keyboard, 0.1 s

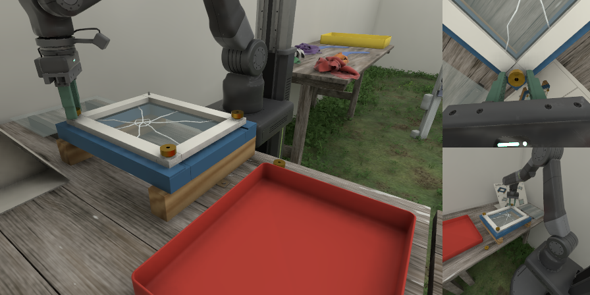R -326 217 590, 0 100 0, 23 0 -97, 34. Base. Camera 336, 0 46 89, 100 -1 0

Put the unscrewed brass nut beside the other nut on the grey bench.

> e13
